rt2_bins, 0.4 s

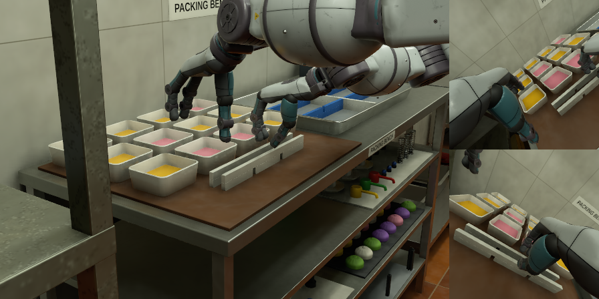R 619 288 83, 26 0 -97, 97 0 26, 17, tips 21 40 153, 30 77 155, 6 77 155. L 622 536 178, 13 -1 -99, -97 19 -13, 111, tips 21 8 153, 30 -123 155, 5 -124 154. Base. Camera -26 1367 479, 55 -77 -32, -81 -58 0

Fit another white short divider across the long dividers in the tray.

0 127 131 127 128 128 128 219 128 128 128 128 128 128 128 128 128 128 128 128 128 128 128 17 128 128 128 128 128 128 128 128 128 128 128 128
